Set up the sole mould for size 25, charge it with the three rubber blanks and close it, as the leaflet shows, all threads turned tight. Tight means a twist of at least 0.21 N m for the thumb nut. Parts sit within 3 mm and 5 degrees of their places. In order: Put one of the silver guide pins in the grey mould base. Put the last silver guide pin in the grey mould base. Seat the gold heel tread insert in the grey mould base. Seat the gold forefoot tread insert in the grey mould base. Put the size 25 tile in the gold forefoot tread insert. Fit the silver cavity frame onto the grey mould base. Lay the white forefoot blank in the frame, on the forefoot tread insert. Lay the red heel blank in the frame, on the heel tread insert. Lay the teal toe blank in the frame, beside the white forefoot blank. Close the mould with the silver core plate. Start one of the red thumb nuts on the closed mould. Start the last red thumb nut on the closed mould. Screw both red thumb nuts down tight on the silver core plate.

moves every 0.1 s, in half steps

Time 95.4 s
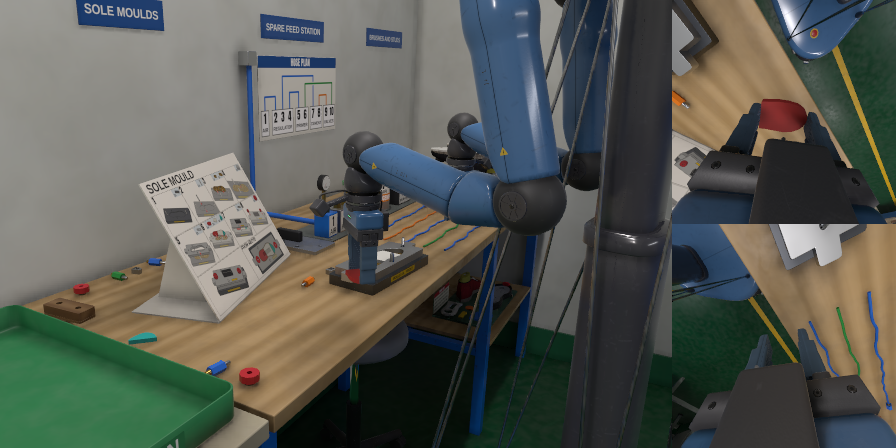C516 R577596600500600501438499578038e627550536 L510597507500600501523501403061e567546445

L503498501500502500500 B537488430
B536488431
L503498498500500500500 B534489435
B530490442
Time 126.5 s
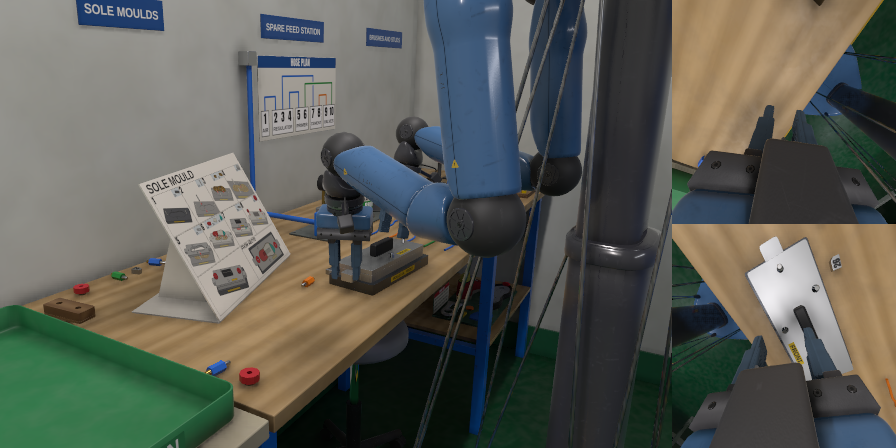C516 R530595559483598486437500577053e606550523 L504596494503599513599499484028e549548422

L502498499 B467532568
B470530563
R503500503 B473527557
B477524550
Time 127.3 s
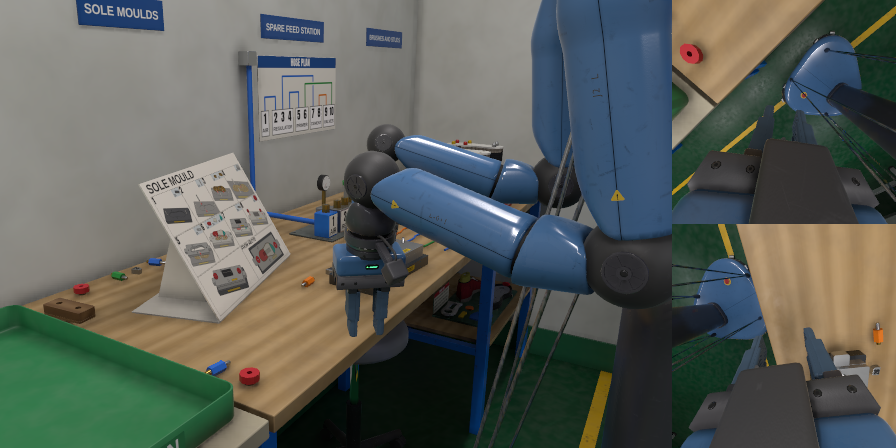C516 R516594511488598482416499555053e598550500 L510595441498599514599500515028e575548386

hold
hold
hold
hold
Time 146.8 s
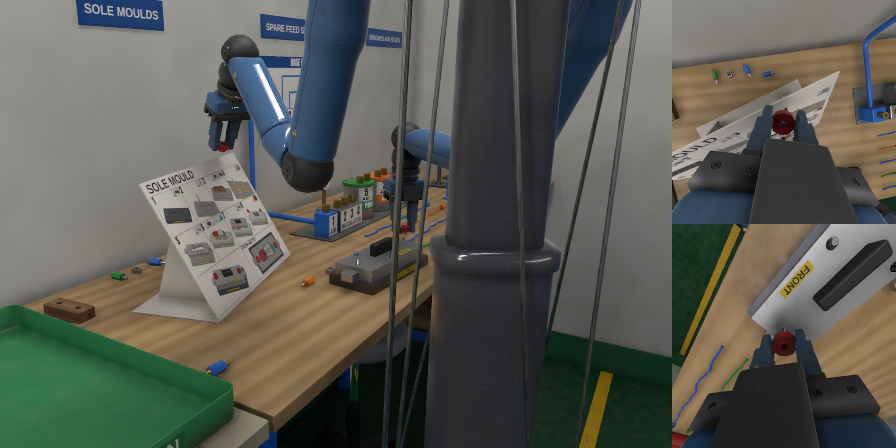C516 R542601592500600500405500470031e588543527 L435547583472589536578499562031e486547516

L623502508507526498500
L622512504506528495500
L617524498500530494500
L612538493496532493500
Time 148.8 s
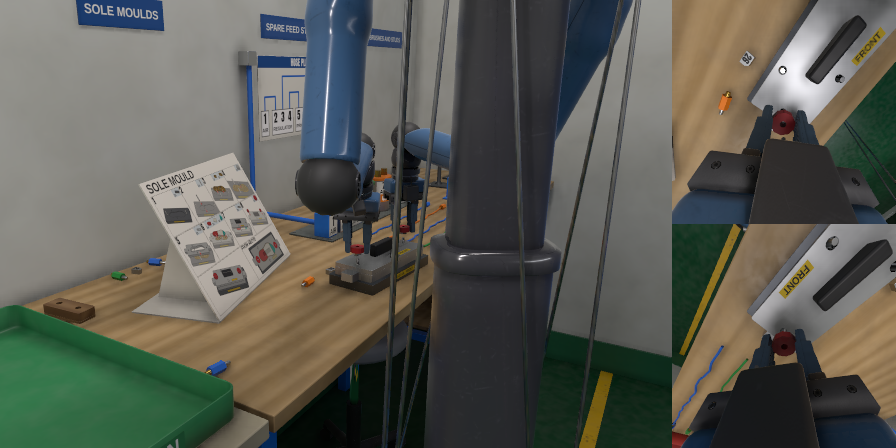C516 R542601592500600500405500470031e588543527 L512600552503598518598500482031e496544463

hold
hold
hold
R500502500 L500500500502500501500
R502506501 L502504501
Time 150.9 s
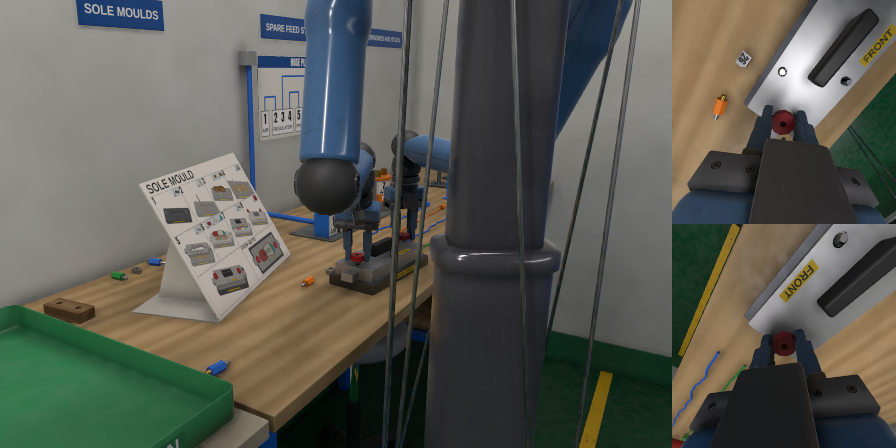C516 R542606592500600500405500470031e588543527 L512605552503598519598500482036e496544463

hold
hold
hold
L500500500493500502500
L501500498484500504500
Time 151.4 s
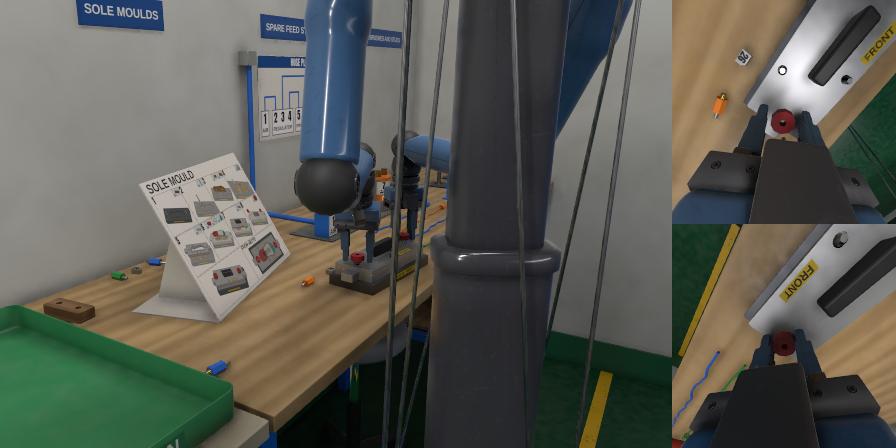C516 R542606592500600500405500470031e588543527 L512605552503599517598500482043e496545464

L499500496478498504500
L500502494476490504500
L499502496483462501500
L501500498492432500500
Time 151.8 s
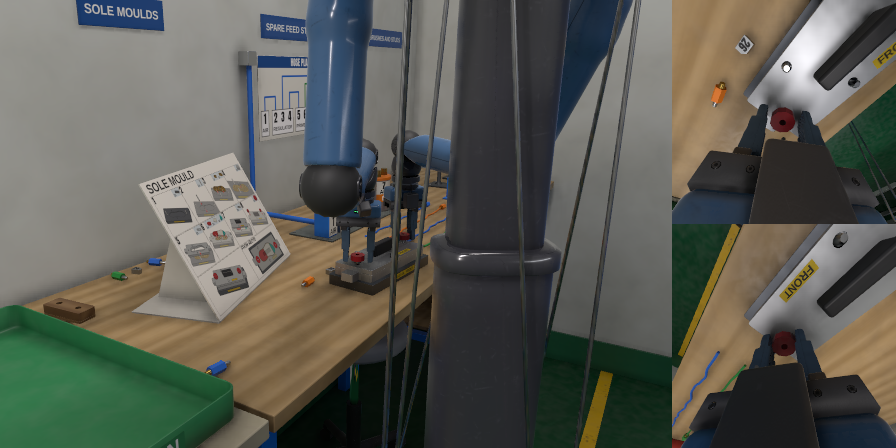C516 R542606592500600500405500470031e588543527 L512606551500600502600500496043e497547471

L500498500498412499500
L500500500500402500500
L500500500500400500500
L500500500500398500500
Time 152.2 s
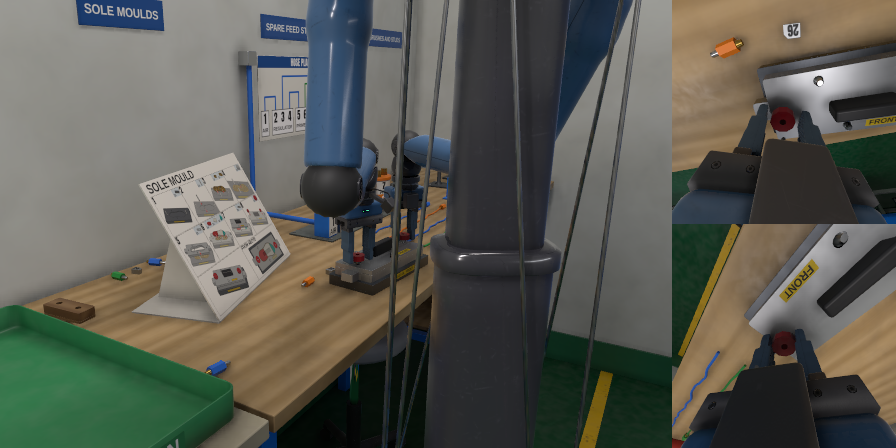C516 R542606592500600500405500470031e588543527 L512606551499600500578500562043e497548472

L500500500500398500500
L500500500500400500500
L500498500502400501500
L500498500502398501500
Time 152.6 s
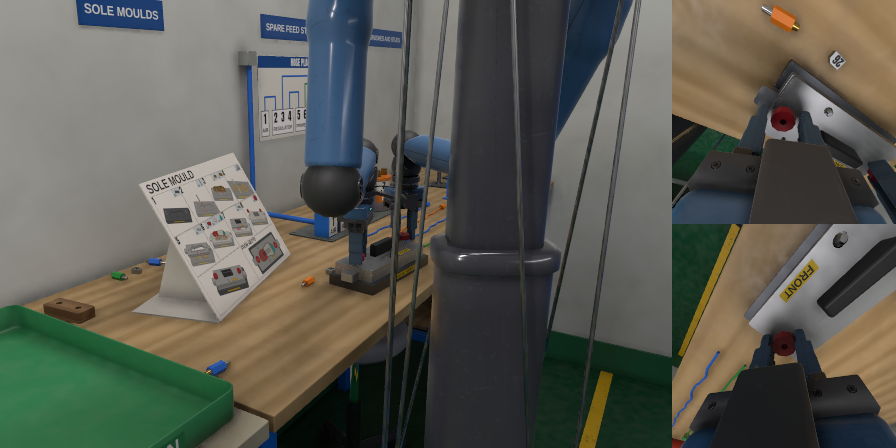C516 R542606592500600500405500470031e588543527 L512606551499600500512500599043e497548472

L500500500501400498500
L500500500501402498500
L500500500500414500500
L502500501500434500480
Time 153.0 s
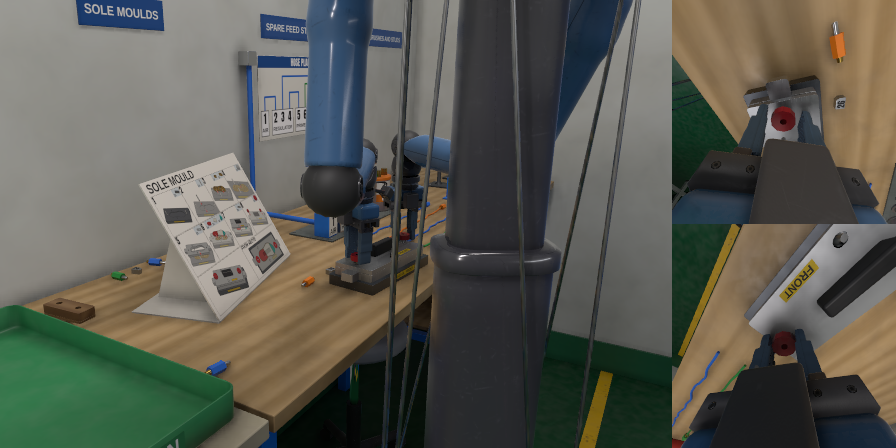C516 R542606592500600500405500470031e588543527 L512606551500600500444500583043e498548472

L502500501500462500500
hold
hold
hold
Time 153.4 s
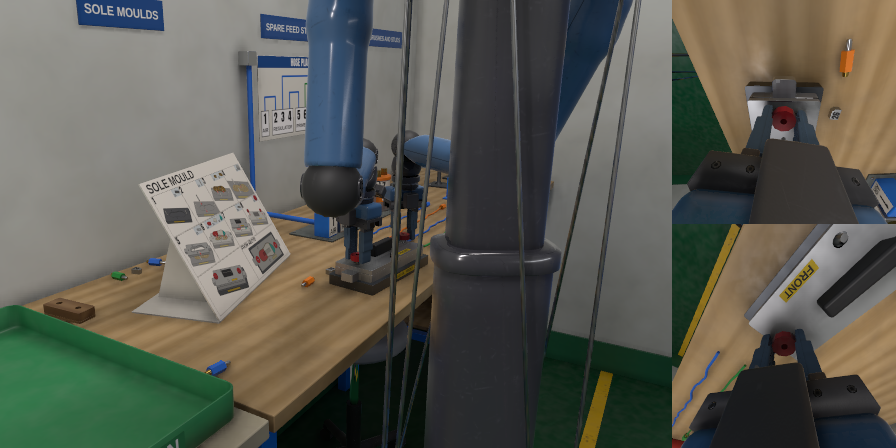C516 R542606592500600500405500470031e588543527 L512606551500600500431500572031e498548472

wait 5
L501500498
hold
hold
R502502501502532501500 L501500498500530500500
R502502501502566501500 L501500498500564500500
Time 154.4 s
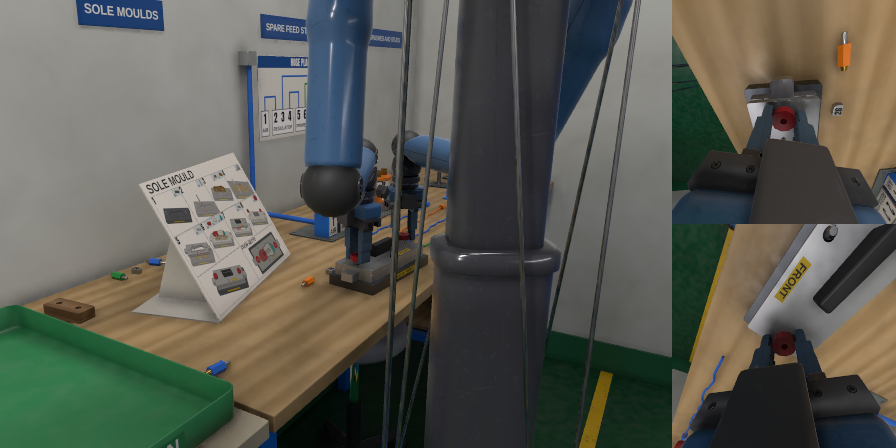C516 R542606592500600501401500486031e589543527 L512606551500600500443500582031e497548472

R502502501500588500500 L501500498500582500500
R502502501500598500500 L501500498500592500500
R502502501500602500500 L501500498500596500500
R502502501500604500500 L501500498500596500500
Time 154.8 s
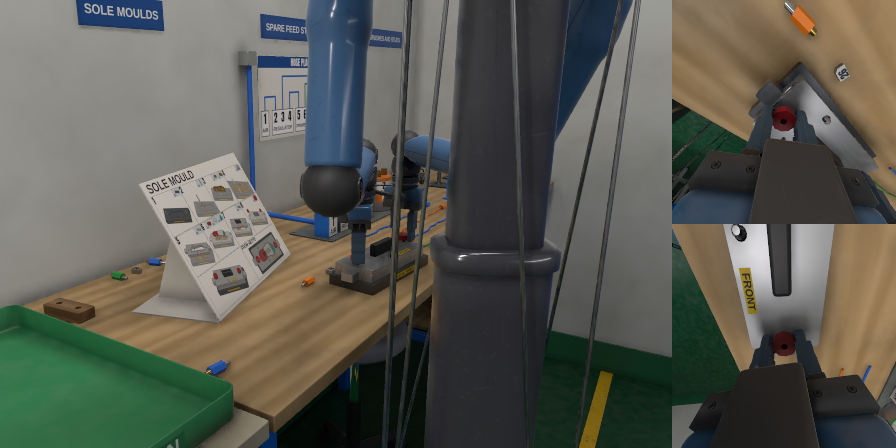C516 R542606592500600500417500555031e588543527 L512606551500600500509500600031e497548472

R502502501500604500500 L500500500500596500500
R502502501500604500500 L500500500499598502500
R502502501500604500500 L500500500499598502500
R502502501500604500500 L500500500500596500500
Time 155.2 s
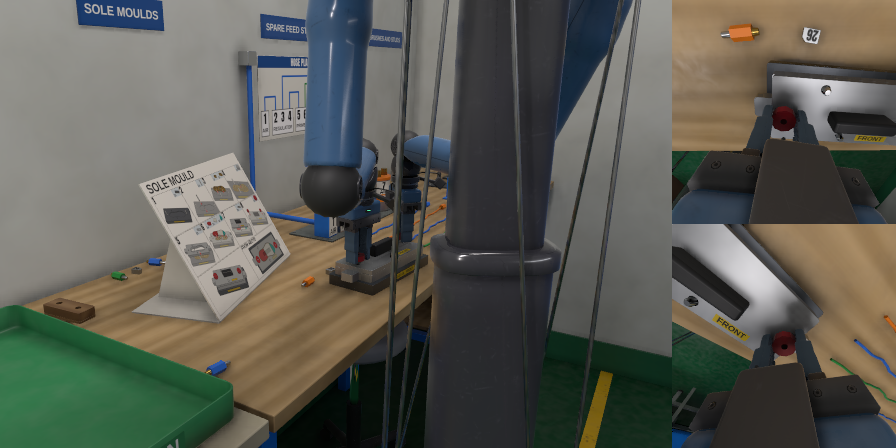C516 R542606592500600500480500598031e588543527 L512606551500600500574500567031e497548472

R502502499500604500500 L502500501500596500500
R502502499502604501500 L502500501500596500500
R502502499502604501500 L502500501500596500500
R502502499500604500500 L502500501499596502500
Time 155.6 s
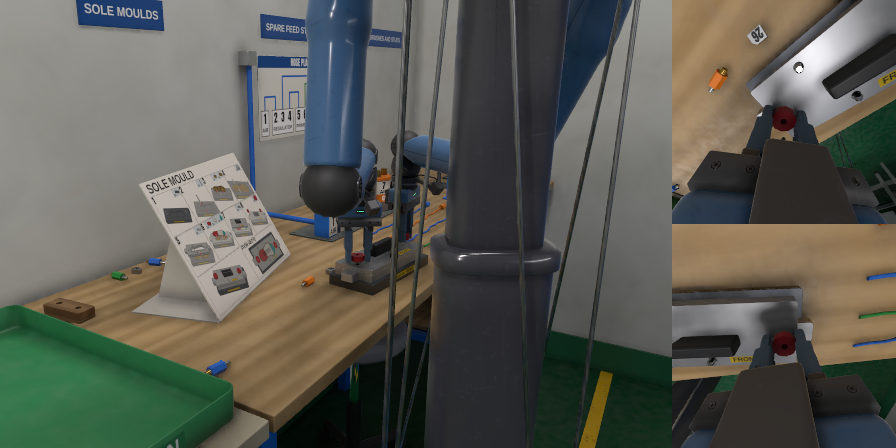C516 R542606592500600501547499588031e588543527 L512606551500600501600500510031e497547472

R502502499500604500500 L502500501499598502500
R502502499500604500500 L502500501500596500500
R501502498499604502500 L502500501500596500500
R501502498500604500500 L504500501499598502500
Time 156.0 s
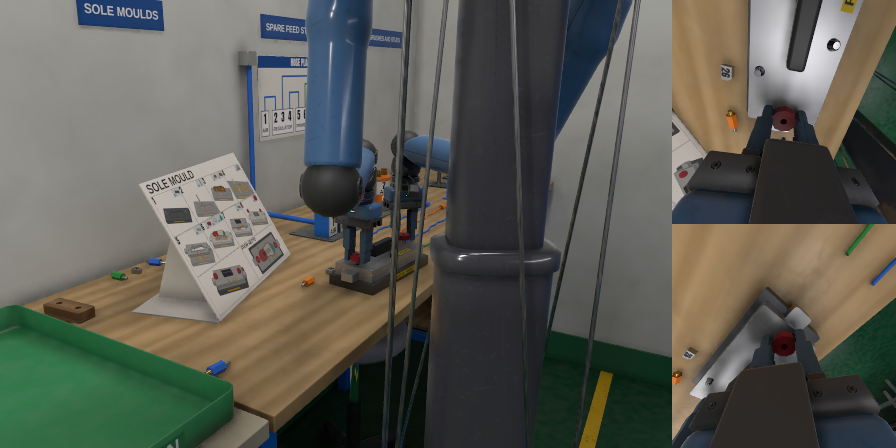C516 R542606592500600500598500520031e588543527 L511606551500600501574501433031e497547472

R501502498500602500500 L504500501500596500500
R501502498501604502500 L504500501500596500500
R501502498501604502500 L504500501500596500500
R501502498499602502500 L504500499498596499500
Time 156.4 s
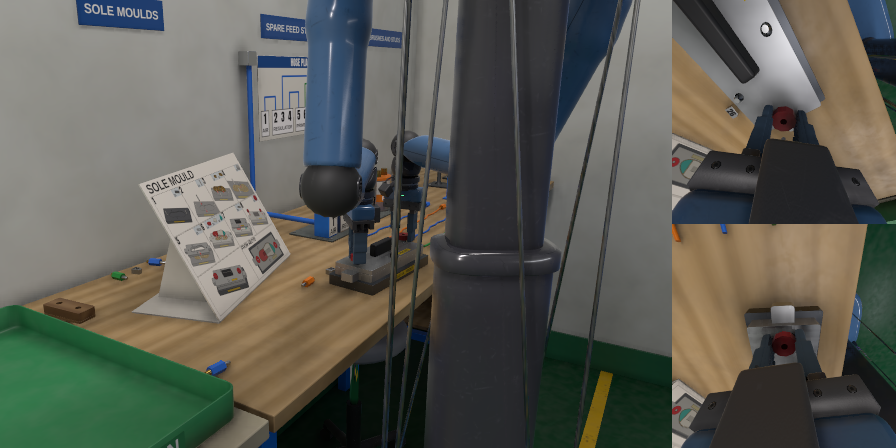C516 R542606592500600501584500445031e589543527 L511606551499600501511501401031e497548472

R501502498499604502500 L504500499498598499500
R501502498499604502500 L504500499498598499500
R501502498500604500500 L504500499498596499500
R501502498500604500500 L504500499498596499500
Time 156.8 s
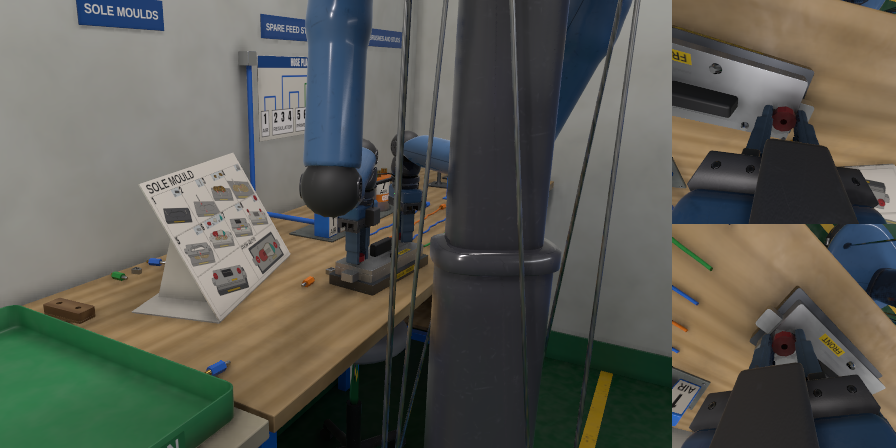C516 R542606592501600500520500402031e588543527 L511606551499600500441500419031e497548472

R501502498501604502500 L504500499498598499500
R500504500501600502510 L504500499500596500510
R500504500500592500509 L502500499500586500509
R500504500500572500500 L502500499498566499500
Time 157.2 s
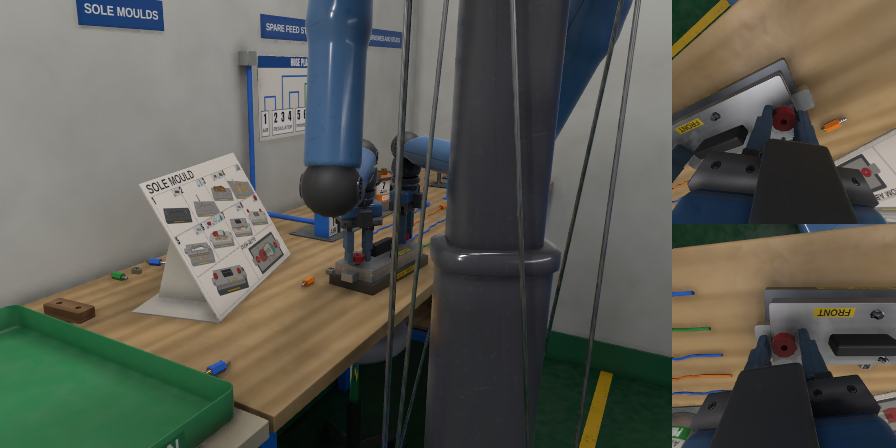C516 R542607592500600500451500413041e588543527 L512606551499600501403500474031e497548472

R500500500502510501500 L502500499498508499500
R500498500500448500500 L502500499500446500500
R500498500500412500500 L501498498500410500500
R500498500500396500500 L499498498500396500500
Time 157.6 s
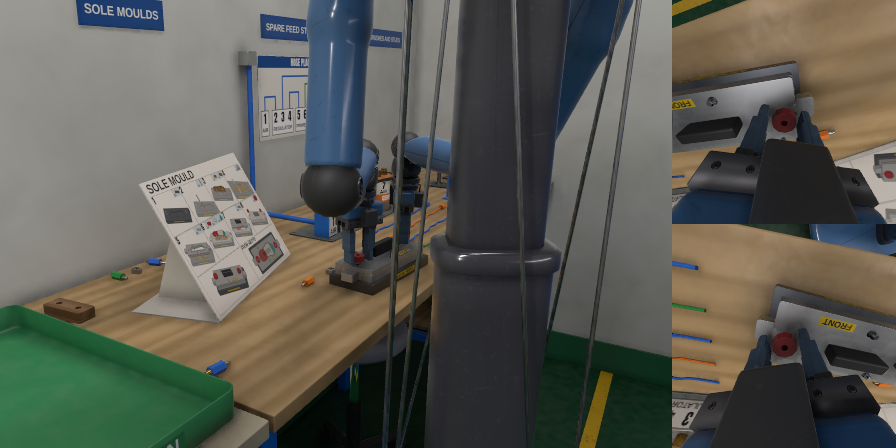C516 R542607592500600500490500400040e588543527 L512606551499600500423500436040e497548472

R501500498500390500500 L500500500501392498500
R500500500500390500500 L500500500501390498500
R500498500500390500500 L500500500500390500500
R500498500500390500500 L500500500500390500500
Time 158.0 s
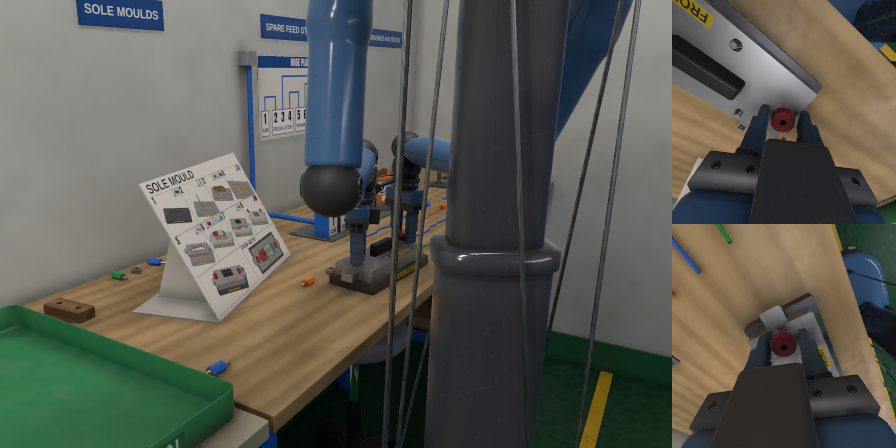C516 R542606592500600501568501426040e589543527 L512606551500600500495500400040e497548472

R500500500500392500500 L500500500500390500500
R500500500500390500500 L500500500500390500500
R500498500501390498500 L500498500500390500500
R500498500501390498500 L500498500500390500500
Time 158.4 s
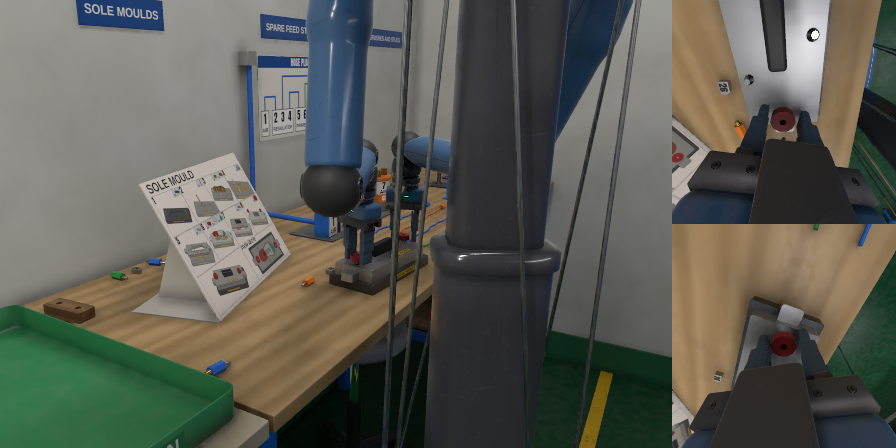C516 R542606592500600501600500501040e589544527 L512606551500600500571500430040e497548472

R500500500500390500500 L500500500500390500500
R500500500500390500500 L500500500500392500500
R500500500501390498500 L500500500500392500500
R500500500501390498500 L500498500502390501500
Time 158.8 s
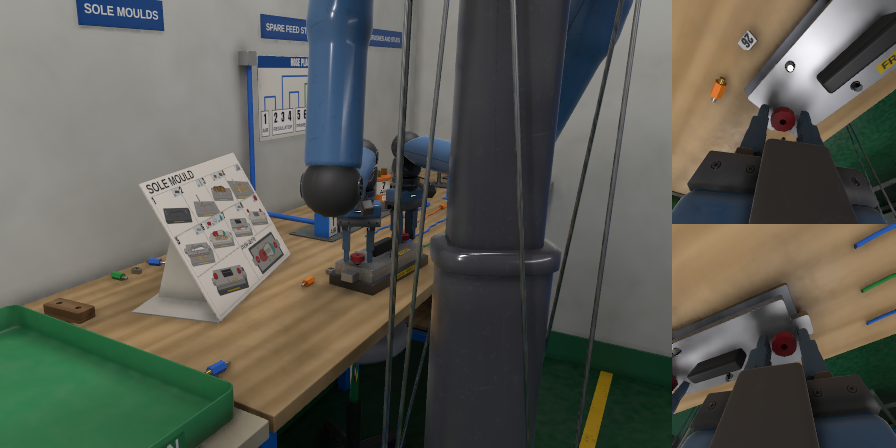C516 R542606592500600501566499575040e589543527 L512606551499600500600501506040e497548472

R500500500498392499500 L500498500502390501500
R500498500498392499500 L501500498501390498500
R500498500500390500500 L500500500501390498500
R500500500500390500500 L500500500500390500500
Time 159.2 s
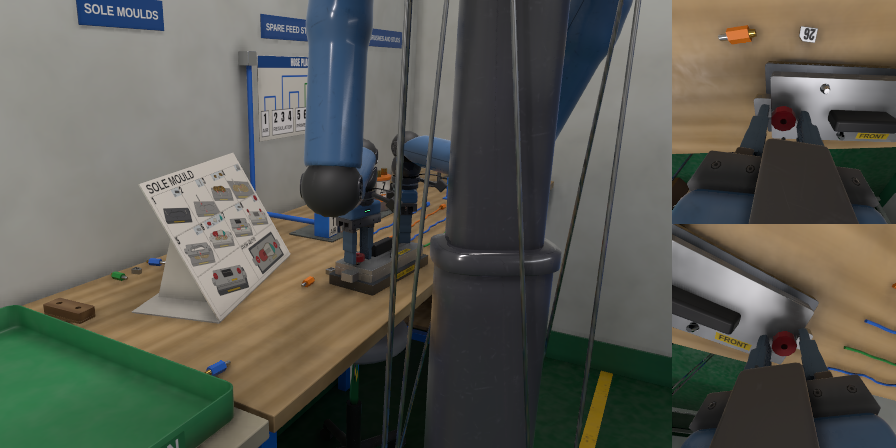C516 R542606592500600500499500600040e588543527 L512606551500600500570500571040e497548472

R501500498500390500500 L502500501500390500500
R500498500500390500500 L500500500500390500500
R500500500500390500500 L500498500500390500500
R500500500502390501500 L500498500502392501500
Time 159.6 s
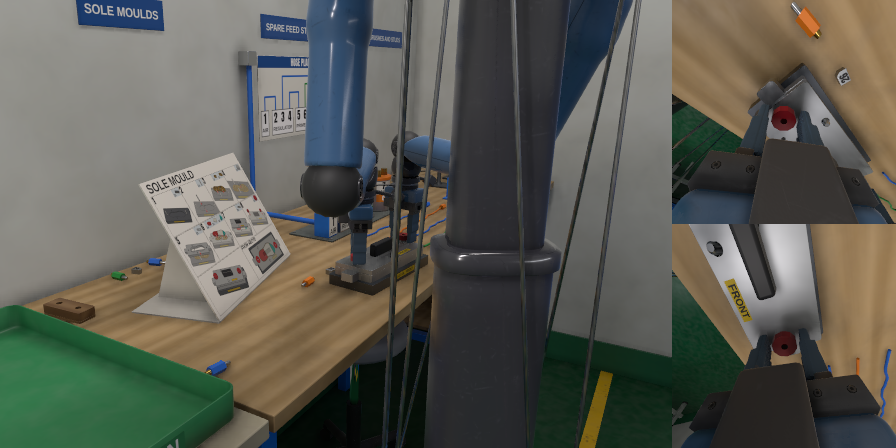C516 R542606592500600500425500566040e588543527 L512606551499600500494500600040e497548472

R500500500502390501500 L500500500502392501500
R501498498501394498484 L501500498500392500483
R500498500501402498500 L501500498501402498500
R500500500500418500500 L500500500502418501500
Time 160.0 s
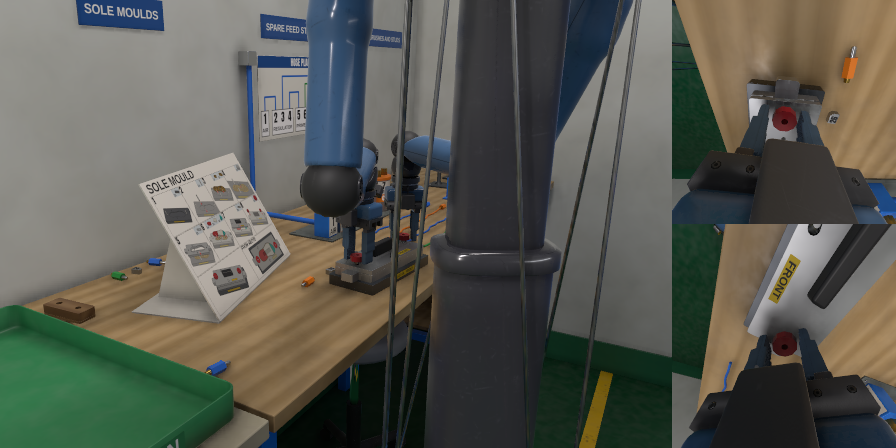C516 R542606592500600501401500484040e588543527 L512606551500600500420500559038e497548472

R500500500500452500500 L500500500500452500500
L502498501500484500500
L502498499500498500500
hold
R500500500500500500492 L502498499500500500492
hold
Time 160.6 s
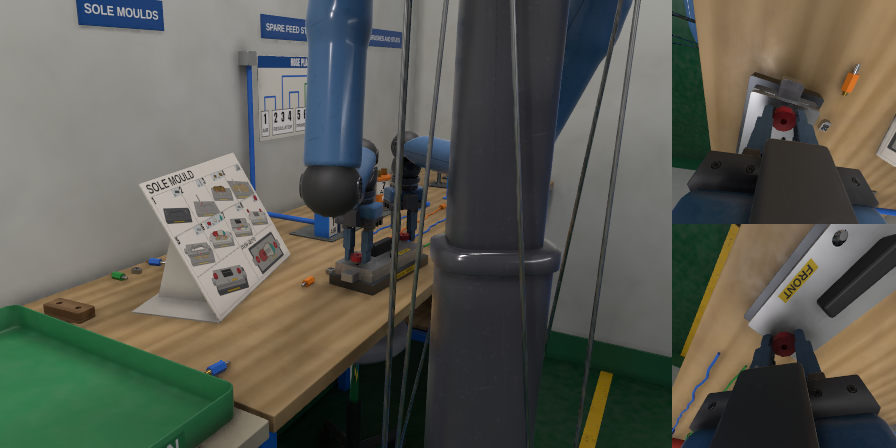C516 R542606592500600501404500471030e588543527 L512606551499600500412499547030e497548472

hold
R500500500500532500500 L502498499500534500500
R500500500500566500500 L502498499500568500500
R502500501500586500500 L502500499498588499500
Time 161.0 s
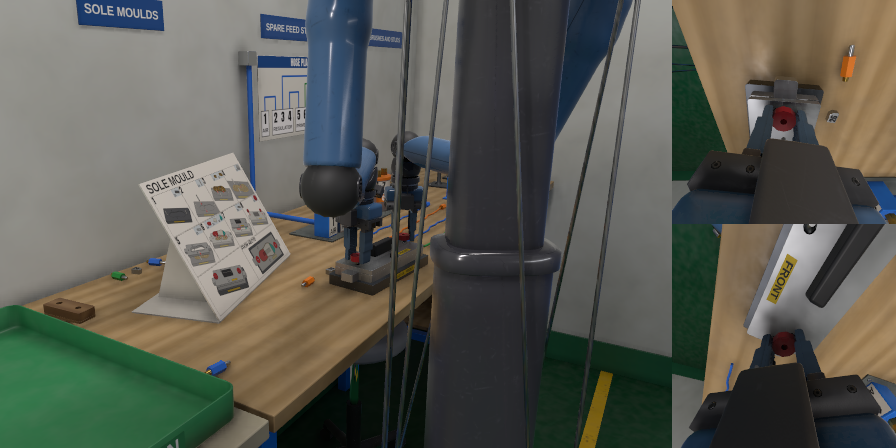C516 R542606592500600500400500504030e588543527 L512606551499600501432499573030e497548472

R502500501499598502500 L502500499498600499500
R502500501499602502500 L502500499500604500500
R502500501500602500500 L502500499500604500500
R502500501500602500500 L502500499498604499500
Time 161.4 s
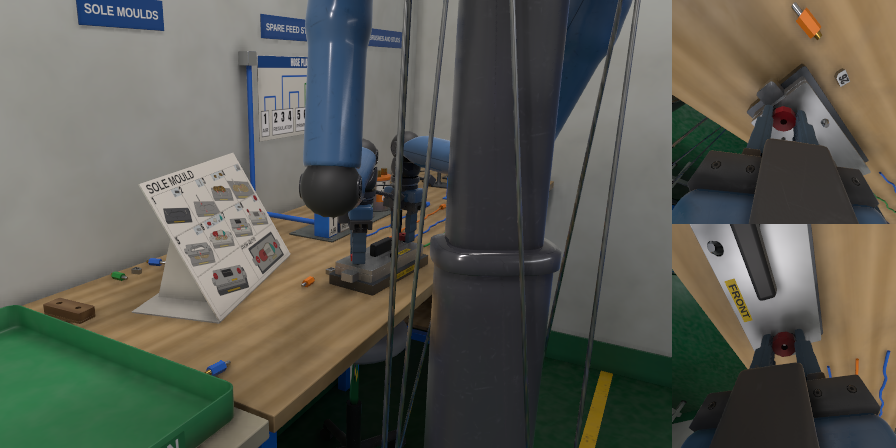C516 R542606592500600500431500572030e588543527 L512606551499600501502499600030e497548472

R502500501502602501500 L502500499498604499500
R502500501502602501500 L502500499500604500500
R502500501500602500500 L502500499500604500500
R502500499500602500500 L502500501498604501500
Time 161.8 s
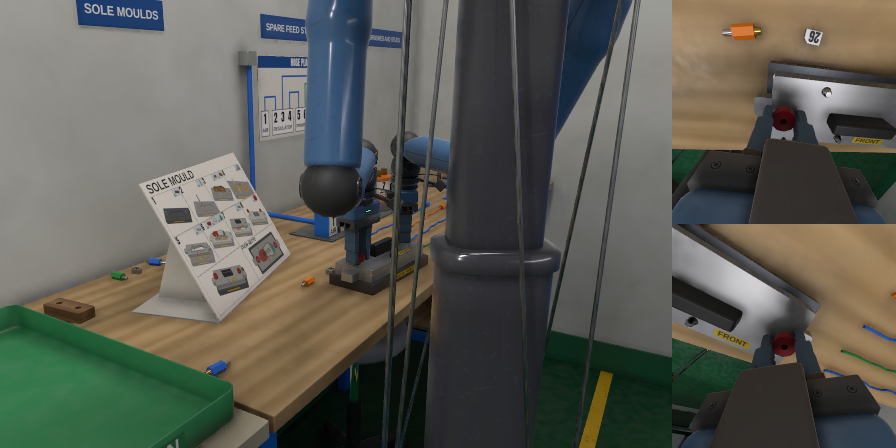C516 R542606592500600500502500600030e588543527 L512606551500600501572500570030e497547472

R502500499502602501500 L502500501498604501500
R502500499502602501500 L502498501500604500500
R502500499502602501500 L502498501500604500500
R502500499500602500500 L502498501500604500500
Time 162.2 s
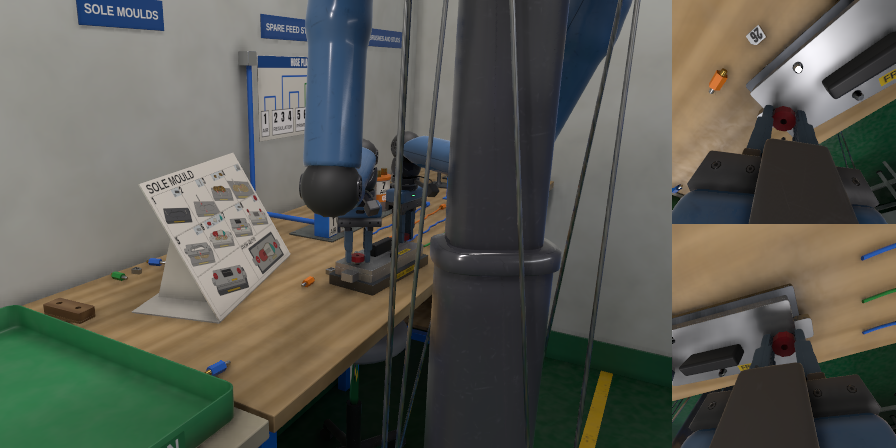C516 R542606592500600500572500570030e588543527 L512606551499600500600501498030e497548472

R502500499500602500500 L502500501500604500500
R502500499500602500500 L502500501500604500500
R502500499500602500500 L502500501500604500500
R501500498500602500500 L504500501500604500500
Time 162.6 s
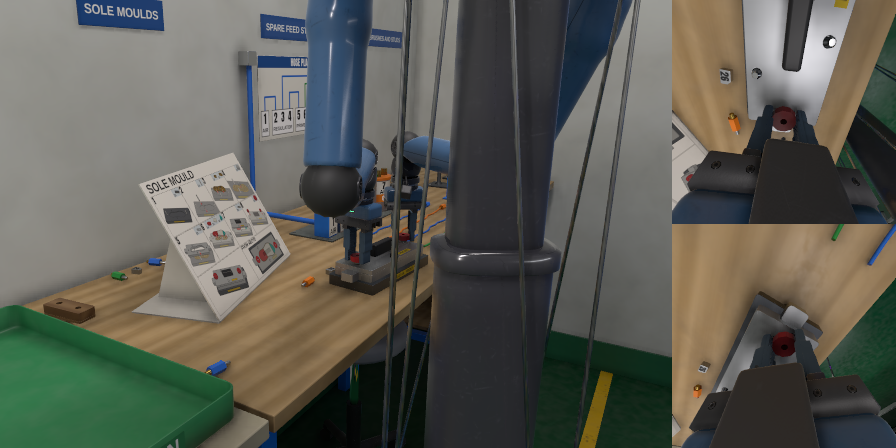C516 R542606592500600500600500499030e588543527 L511606551500600500570501428030e497548472

R501500498500602500500 L504500501500604500500
R501500498502602501500 L502500499500604500500
R501500498502604501500 L502500499500604500500
R501500498499602502500 L502500499500602500500
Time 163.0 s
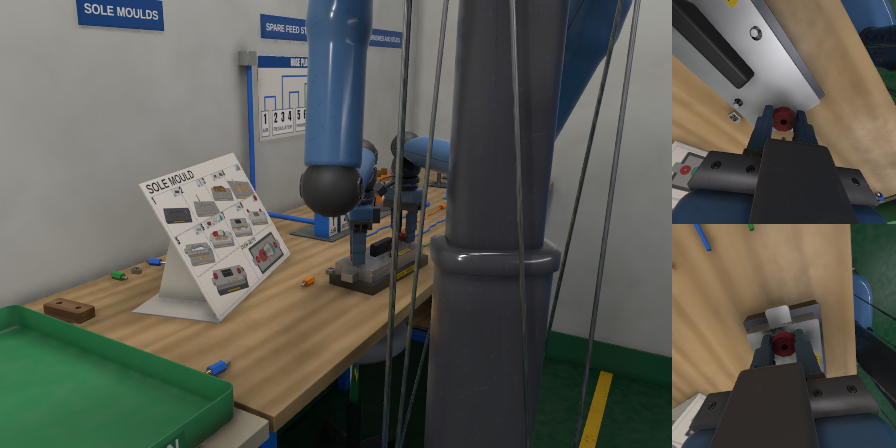C516 R542607592500600501577500436030e588543527 L512606551500600500509501400030e497548472

R501500498499602502500 L502500499500604500500
R501500498500602500500 L502500499500604500500
R501500498500602500500 L502500499500604500500
R500500500502602501500 L502500499499604502500
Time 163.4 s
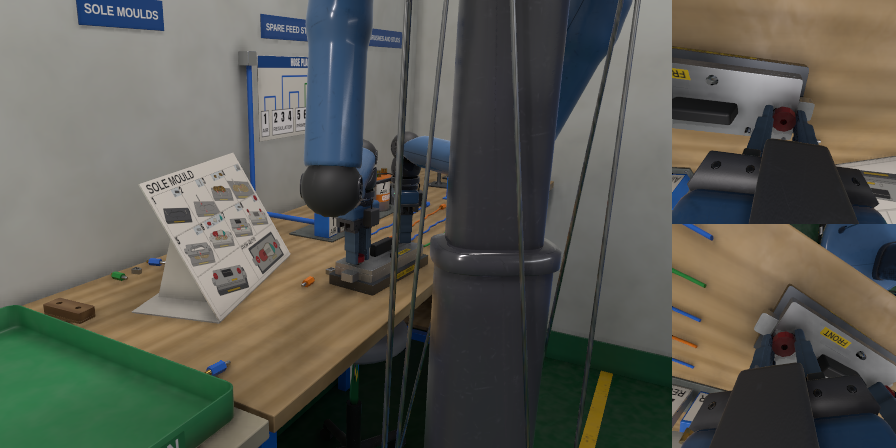C516 R542607592500600500501500400030e588543527 L512606551500600501429500430030e497548472

R500500500502600501510 L502500499499602502510
R500500500502592501500 L502500499498592499500
R500500500502570501500 L502500499498572499500
R500500500502510501500 L502500499500512500500
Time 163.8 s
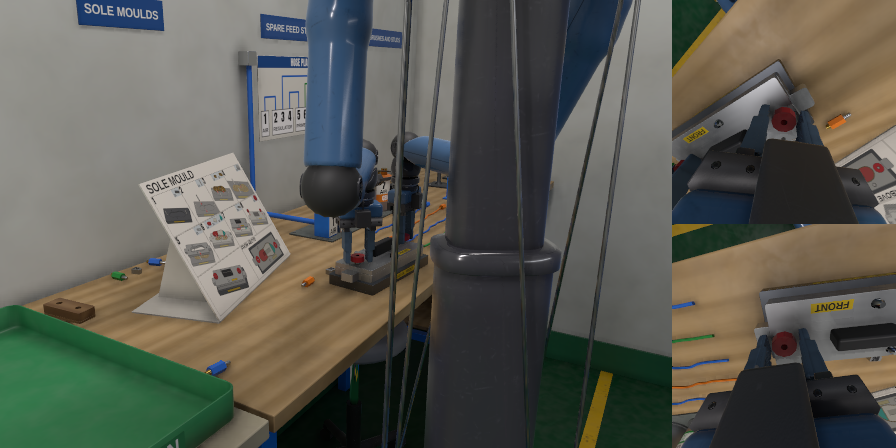C516 R542607592500600500446500416040e588543527 L512606551500600500402500479039e497548472

R502500499500448500500 L500498500500448500500
R500498500500412500500 L500498500500412500500
R500498500500396500500 L500500500500396500500
R500500500500390500500 L500500500500392500500
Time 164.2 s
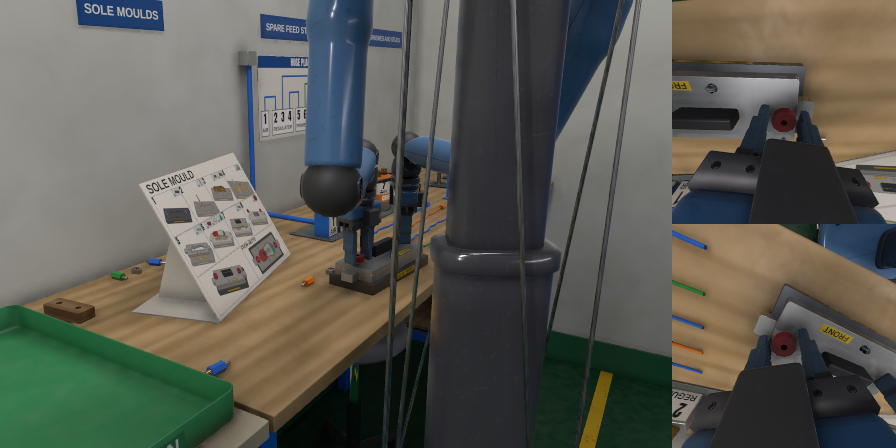C516 R542607592500600500511500401040e589543527 L512606551499600500437500423040e497548472

R500500500500390500500 L500500500500390500500
R500500500500390500500 L500500500500390500500
R500498500500390500500 L500498500500390500500
R500498500500390500500 L500498500502390501500
